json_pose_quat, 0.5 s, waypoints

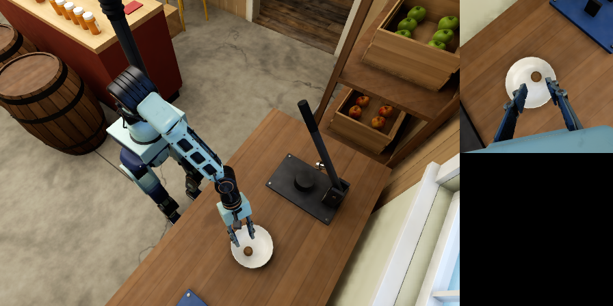R 604 -102 93, 40 -20 -89, -44 -90 0, 49. Camera 716 -279 1047, -33 39 -86, 80 60 -3
{"arm": {"position": [0.604, -0.102, 0.093], "rotation": [0.054, 0.948, -0.220, 0.225], "gripper": 0.049}}

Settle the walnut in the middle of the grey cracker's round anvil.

{"arm": {"position": [0.637, -0.113, 0.036], "rotation": [0.053, 0.947, -0.220, 0.228], "gripper": 0.048}}
